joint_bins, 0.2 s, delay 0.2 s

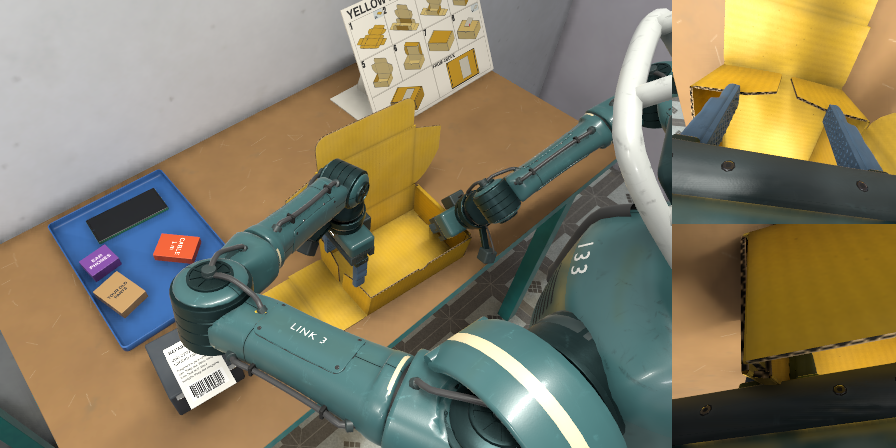R joints 75 36 -115 110 30 -64 98, 458 -134 24, 52 0 -85, 0 100 0, 9. L joints 81 29 -101 94 81 -75 -23, 456 102 85, 0 -1 -100, 100 0 0, 80. Torso joints 480. Base. Camera 3 416 879, 52 -34 -78, -55 -83 -1

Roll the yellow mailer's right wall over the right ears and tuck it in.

128 128 128 128 128 128 128 18 128 128 128 128 128 128 128 185 128 128 128 128
